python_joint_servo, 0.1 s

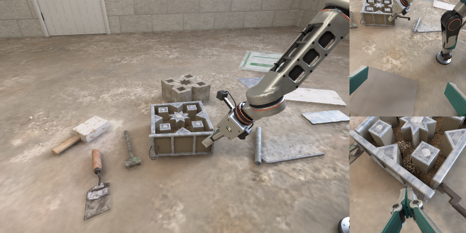R joints 36 22 -26 58 132 38 96, 452 -479 84, 42 -38 -82, -67 -74 0, 0. L joints 53 32 -47 90 100 -70 109, 445 78 304, -20 -74 -65, -96 29 -3, 144. Torso joints 20. Camera 606 39 542, -7 -83 -55, -100 9 -2
right.servo_j([0.621, 0.380, -0.453, 1.004, 2.308, 0.656, 1.681])
right.gripper.move(0.000)
left.servo_j([0.933, 0.560, -0.817, 1.576, 1.744, -1.217, 1.904])
left.gripper.move(0.144)
torso.move(0.020)

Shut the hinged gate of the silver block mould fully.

right.servo_j([0.622, 0.401, -0.445, 0.991, 2.328, 0.628, 1.693])
left.servo_j([0.934, 0.561, -0.818, 1.578, 1.743, -1.217, 1.905])
